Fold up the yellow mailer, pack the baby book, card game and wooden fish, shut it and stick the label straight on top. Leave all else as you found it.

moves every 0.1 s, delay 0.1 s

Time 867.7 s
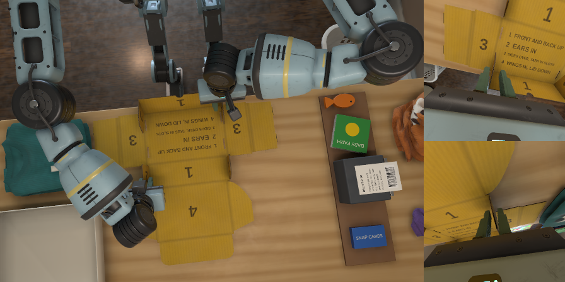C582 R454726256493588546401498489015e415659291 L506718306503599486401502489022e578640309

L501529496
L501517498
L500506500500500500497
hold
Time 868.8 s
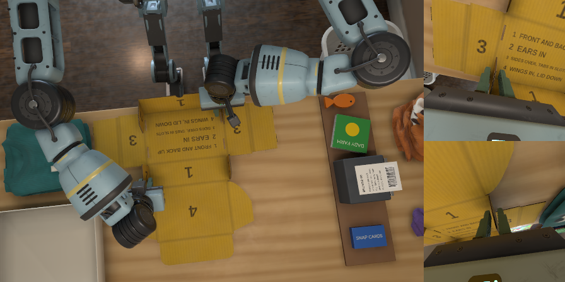C582 R454726256493588546401498489015e415660291 L507726305503599486401502489019e577645309

hold
hold
R499500500500500500497 L500500500500500500497
hold
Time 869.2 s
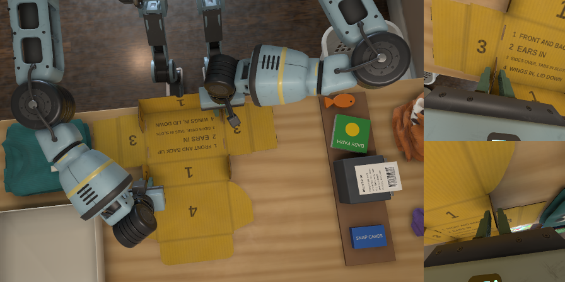C582 R454726256493588546401498489012e415660291 L507726305503599486401502489016e577645309

R500500500500500500497 L500500500500500500497
hold
R500500500500500500497 L500500500500500500497
hold
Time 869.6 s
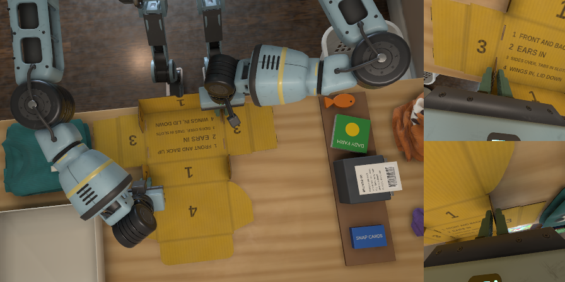C582 R454726256493588546401498489003e415660291 L507726305503599486401502489010e577645309

R500500500500500500497 L499500500500500500497
hold
L500500500500500500497
R500500500500500500508
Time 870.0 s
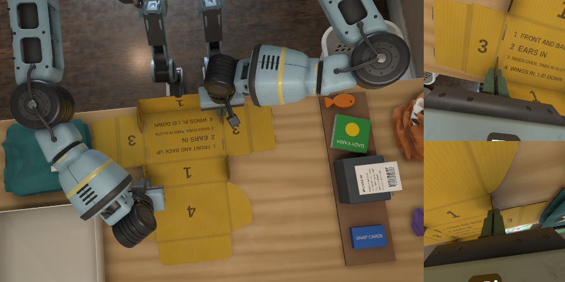C582 R454726256493588546401498489002e415659291 L506726305503599486401501489002e577645309

hold
hold
L501502499504500499500
L501503497512500500508
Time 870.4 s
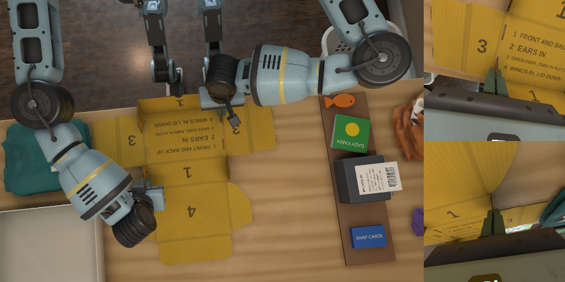C582 R454726256493588546401498489002e415660291 L506726305502599488401501490002e578645309

R500499501497500500500 L502504495517499501500
R499496503491500499500 L501505495517499501500
R499493506486500498500e460487500 L500505496515500501500
R499492508483499498500 L500506497513500501500
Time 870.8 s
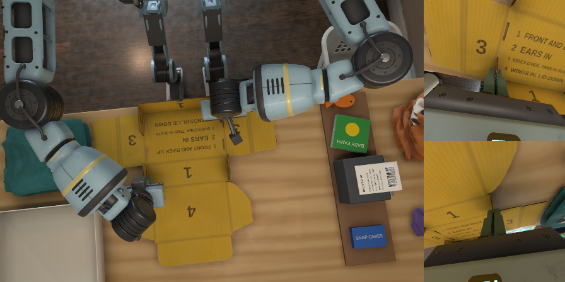C582 R454725257494593535401498489002e404657291 L507728303499599513401501489002e578647309

R499492508482499498500 L501507497511500500500
R499494509482499498500 L501506498507500500500
R500494510482499497500
R501495511482499497500
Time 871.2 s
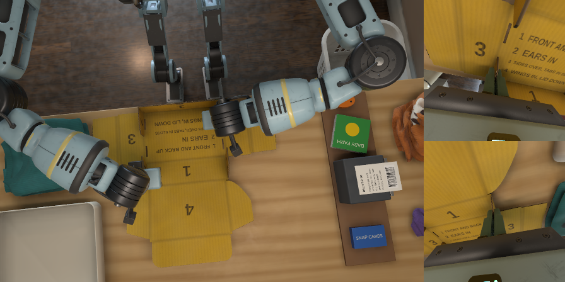C582 R454722261496600508401497490002e390652293 L507730302498597524401500490003e577649309

R501495511482498497500
R501496511482498498500e481493506
R501497512482498498500e484494505 L500502499499499499500
R501498512482498498500
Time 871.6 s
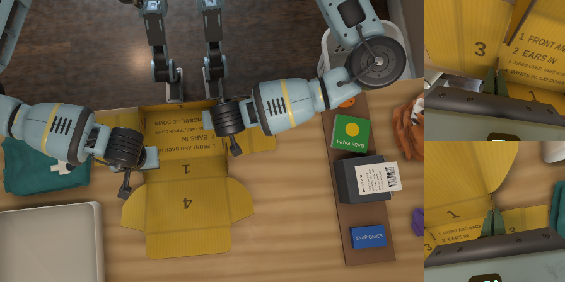C582 R453720265499598480401497490003e381649296 L507730302498597524401501490003e577649309

R501500512482498497500
R501500512482498497500 L500501499
R501501513482498498500
R501503513482498498500
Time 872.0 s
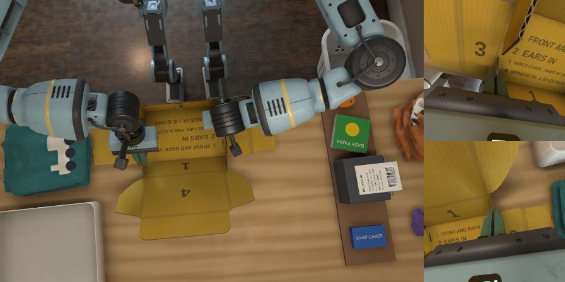C582 R453720270502588453401497490003e377652298 L507730302498597524401501490003e577649309

R501504512482498498500
R500505512482498498500e501515503
R500506512483498498500
R500509512484498499500
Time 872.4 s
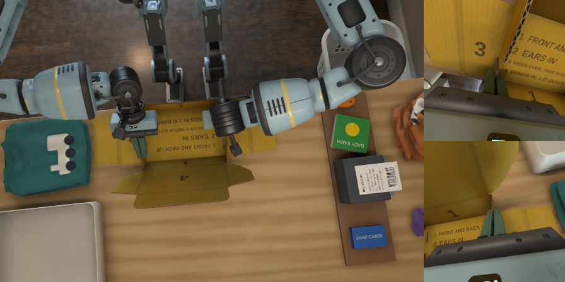C582 R452721274506571430400498490003e376659300 L507730302498597524401501490003e577649309

R501511511485498499500
R501514507491498500500
R501517503e505509501
R501515500502498501508
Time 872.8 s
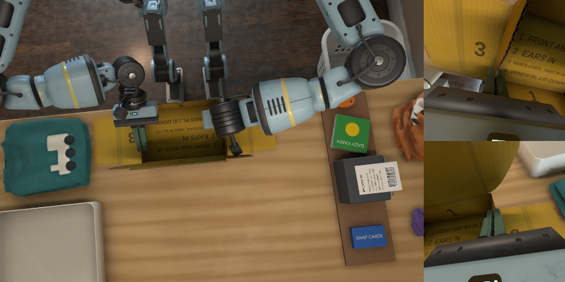C582 R452723277508558419401499490003e378666301 L507730302498597524401501490003e577649309

R500511500503499502500
hold
hold
hold
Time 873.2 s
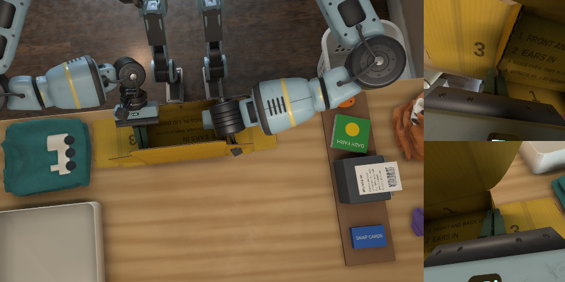C582 R452725278508559420401499489003e378666301 L507730302498597524401501489003e577649309

hold
L500499498499499499519
L500494499498499499500
L501478500492500498500
L502463501485501498500
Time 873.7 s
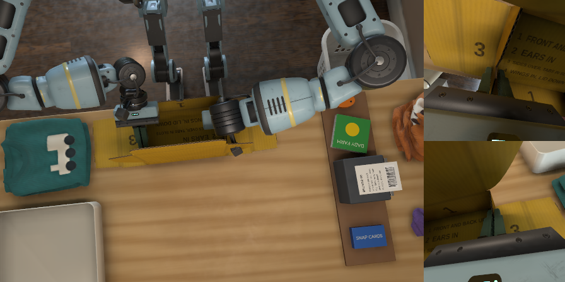C582 R452725277508560420401499489003e378666301 L507728302499598521401501489022e578646309

L502460494481501498500e506467503
L503467483482500498500e502471502
L504482465484500498500
L505497454486500498500
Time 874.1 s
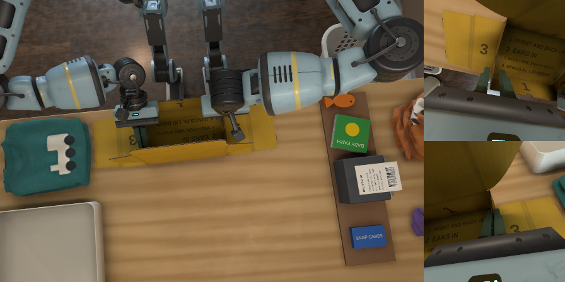C582 R452725277508560420401499489003e378666301 L508713297502600495401501489022e580635310

L504513464492500499500
L502525482
L502531492
L501529495
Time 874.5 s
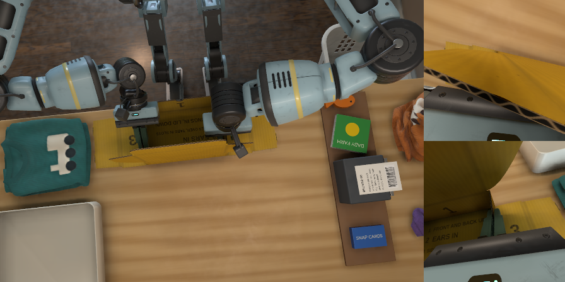C582 R452725277508560420401499489003e378666301 L509720285503599486401501489022e578640309

L501518497
L500507499
L500501500
L500500500500500500478
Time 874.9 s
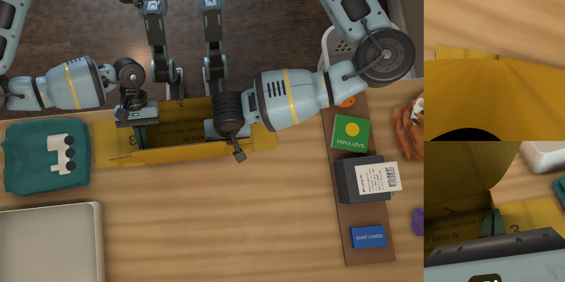C582 R452725277508560420401499489003e378666301 L510726283503599485401501489022e578643309

hold
hold
hold
hold
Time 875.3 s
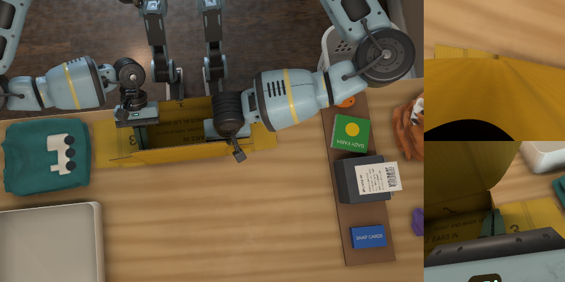C582 R452725277508560420401499489003e378666301 L509726284502599485401501489002e578643309

hold
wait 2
R500500500500500500500
hold
hold
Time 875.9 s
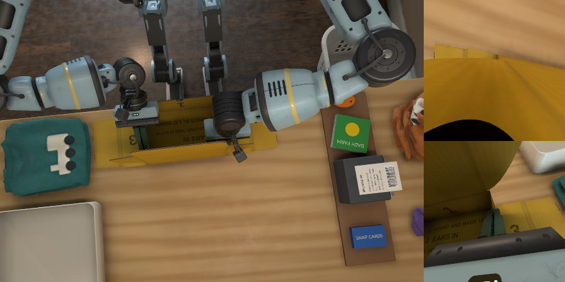C582 R452725278509560421401500489003e378666301 L509726284502599486401500489002e578643309

hold
R500500500500500500500
hold
hold
hold
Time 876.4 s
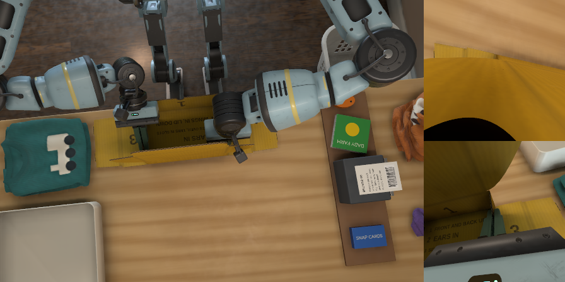C582 R453725278509561421401500489002e378666301 L510726284502599486401500489002e578643309

R500500500500500500508
R500500500500500500510
hold
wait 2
L501502501496500498500
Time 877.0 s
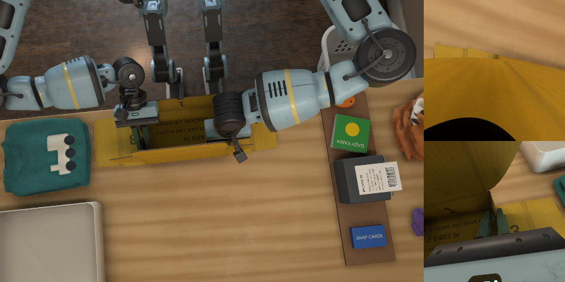C582 R453725278509561421401500489012e378666301 L510726284502599486401500489002e578643309

L500505503488500497500
R500503500500500501500 L500505504487500497500
R501506498499500502500
R501508499499500502497
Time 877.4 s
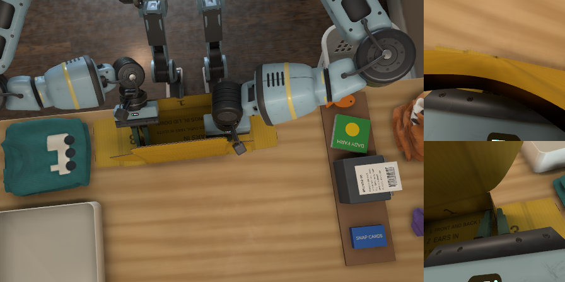C582 R453725277509560421401499489012e378666301 L510726284504596474401501489002e578643309

L500506501498501499500
R501505502499500500497
hold
R502504502499500500497
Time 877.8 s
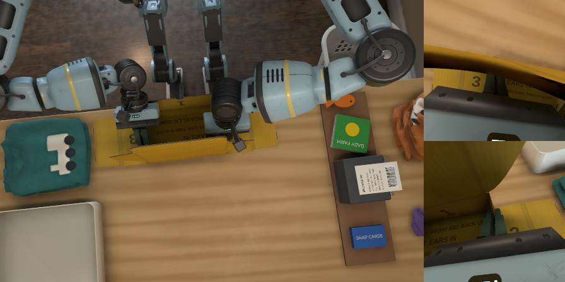C582 R452726277507561421401498489005e378666301 L509726284503596473401500489002e578643309

hold
hold
hold
hold
R501504501498500501508
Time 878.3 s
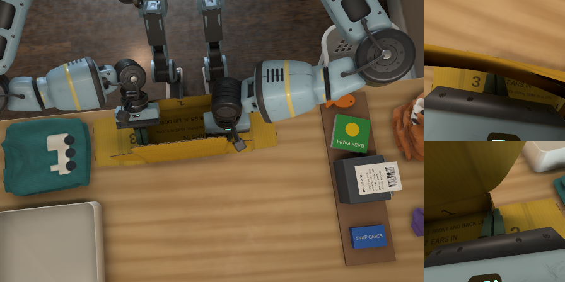C582 R453726277508561421401499489002e378666301 L509726284503596472401500489002e578643309

hold
hold
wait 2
R501504501496500501500
R501504501494500500500
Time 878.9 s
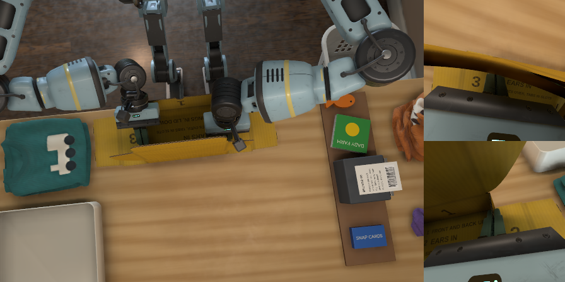C582 R453726277508560421401498489003e378667301 L509726284503596472401500489002e578643309

R501504501493500500500
R501504501492500500500
hold
R501505502493500500500
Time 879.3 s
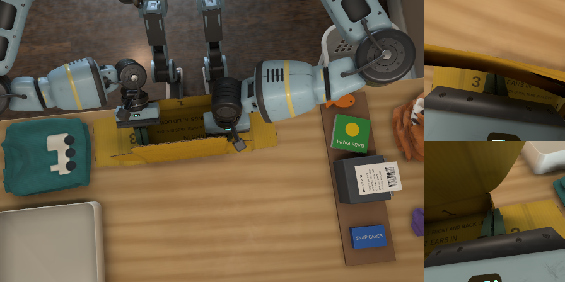C582 R453726277508558419401499489003e379667301 L509726284503596472401500489002e578643309

hold
hold
L501502500499500499524
L502499499
R500505502 L501498498
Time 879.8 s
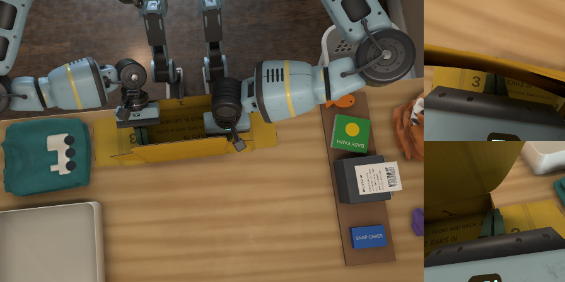C582 R453725277508557418401499489003e379668301 L510726285504596472401501489012e579643309

L500498500501500499500
L498500512507500500500
L497502525512500501500
L497504531515500502500
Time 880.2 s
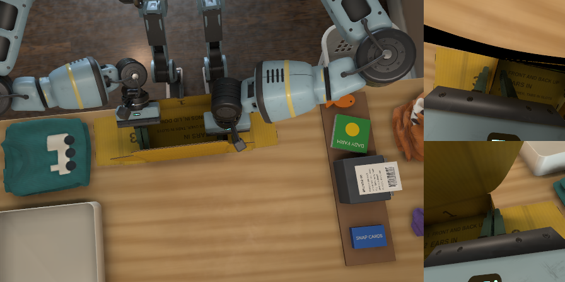C582 R453725277508556417401499489002e379668301 L509725288504598479401501489026e579643309

L496505531516500502500
L496505531517499502497
L497504529516499501497e500504500
L498502518510500501500e500502500
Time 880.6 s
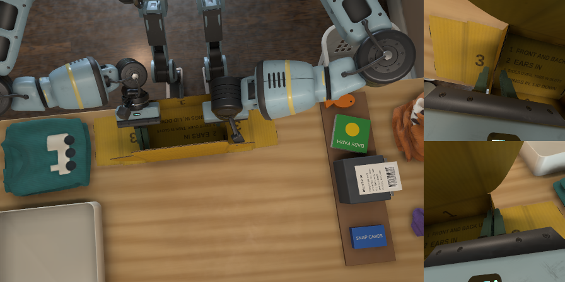C582 R453725277508556417401499489002e379668301 L508727300501600499401501489023e579645310

hold
L500501501
hold
hold
hold
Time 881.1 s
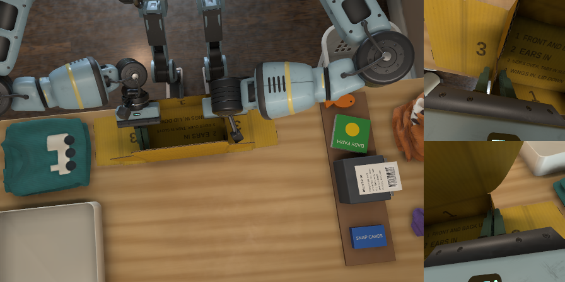C582 R453725277508556417401499489002e379668301 L508728305500600508401501489023e579646310

L500500500500500500497
hold
hold
L500500499500500500497
hold
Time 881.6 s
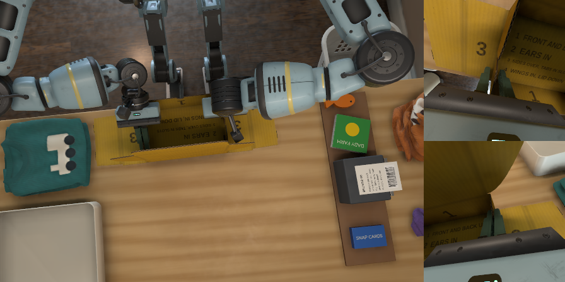C582 R453725277508556417401499489002e379668301 L508728305500600508401501489017e579646310

L500500500500500500497
hold
L500500500500500500497
hold
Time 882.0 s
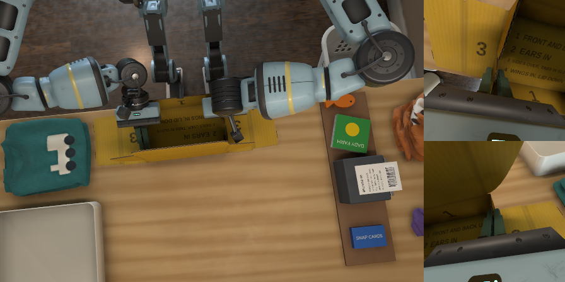C582 R453725277508556417401499489002e379668301 L508728305500600508401501489011e579646310

L500500500500500500497
hold
L500500500500500500497
hold
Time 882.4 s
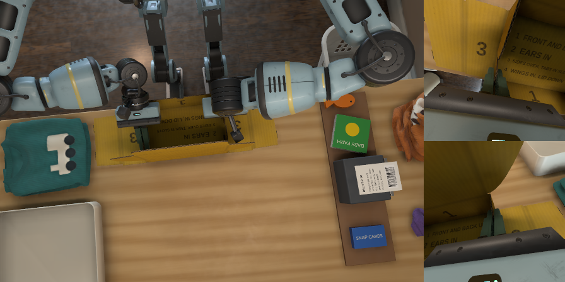C582 R453725277508556417401499489002e379668301 L507727305500600508401501489002e579646310

hold
L501500499500500499500
hold
L500500500500500499508
hold
L501502499503500499500
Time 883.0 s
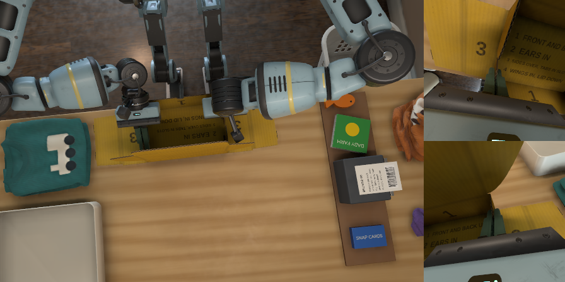C582 R453725277508556417401499489002e379668301 L507727305500600508401501489002e579646310

L501504497509500500500
L501506497512500501500
R500508503496499501500 L501508497510500500500
R500508503496499501500 L501508498506500500500
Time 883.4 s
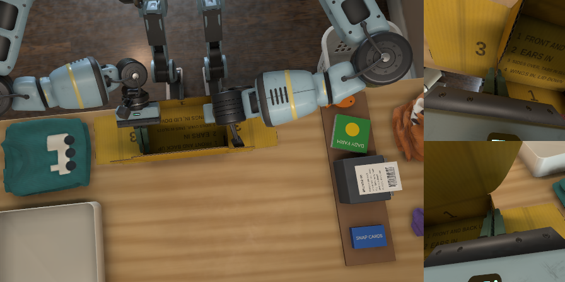C582 R453725276508553416401499490003e379669301 L508729304498598521401501489003e579648310

R500508503497499501500 L500506499
hold
hold
R500507502499499501490 L501502499500500499519
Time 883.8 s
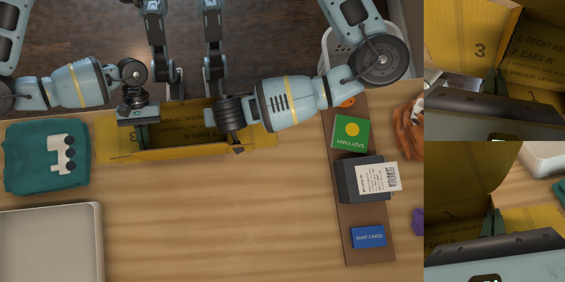C582 R453725277508552415401499490003e380669301 L508729303498597523401500489003e579649310

L502496498499500499500
L502478494492500498500
L502460491486500498500e506468502
L506456491484501499500e513465507
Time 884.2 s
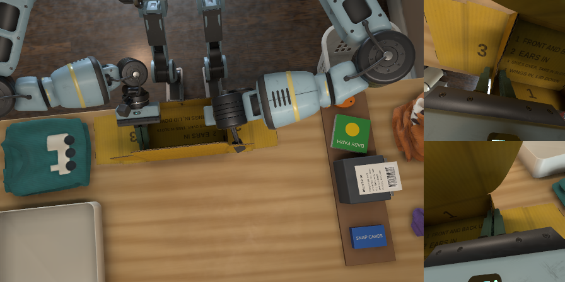C582 R453725277508552415401499490002e380670301 L509720301500599512401501489022e580642310

R500507502499499501500 L515462492486501501493e522473515
R499507502500499497500e498500502 L530475495491500505500e540487530
R498507501500499493500 L544488498496500509492e552498544
R497507501500499491500 L551496500499501511500e555505554
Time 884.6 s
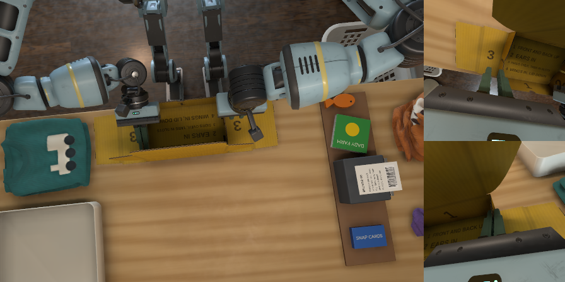C582 R453725277511552415401504490002e378669302 L521709299493600498401493490009e596635323

R497508501500499490500 L550498502500501511500e550507559
R497508501501499490500 L550501503500500510500e541509560
R497508502501499490500 L549504503499500510491
R498508502500499494500 L541513503499500510500
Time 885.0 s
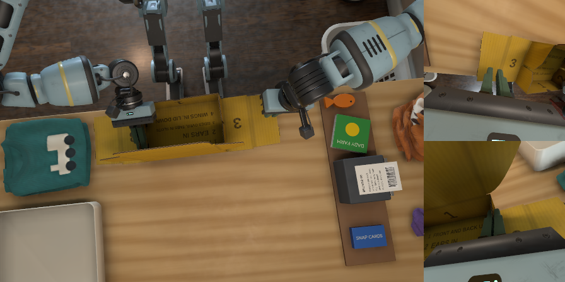C582 R451725277517551416402516490002e373668304 L540708300479598497403479490002e611638342

L530521502499500511500
L514529500499500510500
L499531499499500509500
L485519498499501511500
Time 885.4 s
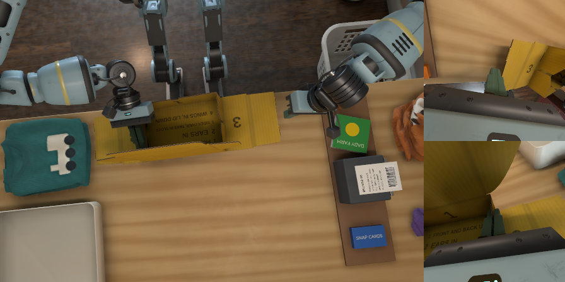C582 R451725277519551416402520490002e371668305 L549720301462592495408462491000e618644358

L477502497499501512500
R501508502499499501500 L482486497499500508500
R501508502499499503500 L489476499500500503510
R503507502499499506500 L488476500500500500506e500492498
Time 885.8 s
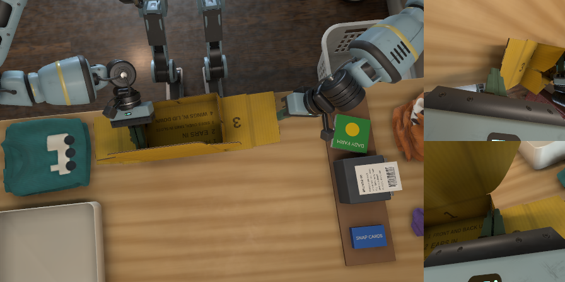C582 R451725277517551416402517490002e372668305 L543716300452587494413451492003e618645358

R503507502499499509500 L487482499500500500508e499493495
R503507502498499510500 L489490498e498495493
R503507502498499510500 L491496498500500500516
R502507502499500507500 L491500499
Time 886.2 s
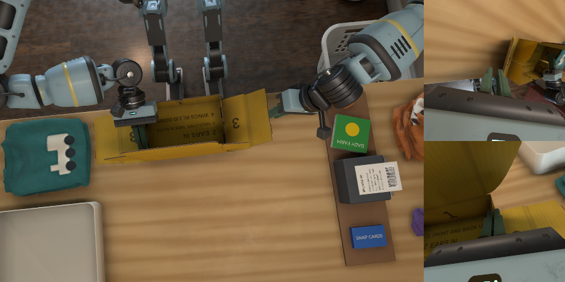C582 R452725277511552415401504489002e377669302 L538711300452587494413452492022e617643355

R501507502499500504500 L490500499500500500512
R500507501499499503500 L490500499
R500507501499499503500 L488500499500500500513
L487500499
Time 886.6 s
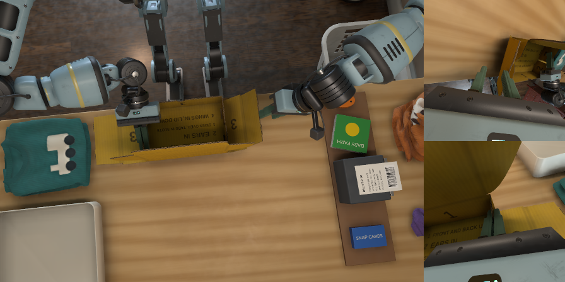C582 R453725277509552415401500489002e379669301 L534711299452587494413452492046e616643352

L486501498500500500515
R500507501499500502500 L483506497
L479510497500500501517
L479515497
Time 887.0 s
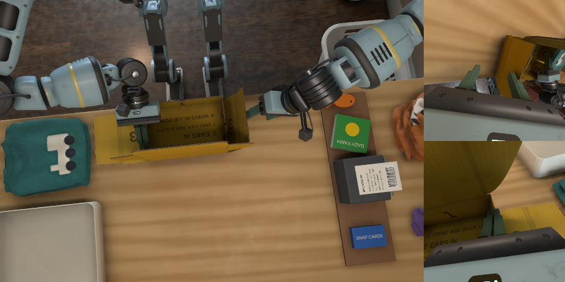C582 R453725277509552415401499489002e379669301 L526713298452587494413451492076e613644346

L480518497500500501507
L481517497500500502500e490504482
L481513497500500502492e490504483
L479508497
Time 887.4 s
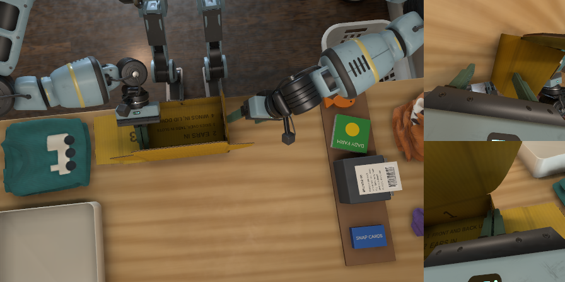C582 R453725277509552415401499489002e379669301 L518719297449586494415449492077e609646338

L479506498501500497480
L479503498501500493500
L482503498501500489482
L482502498501500486500
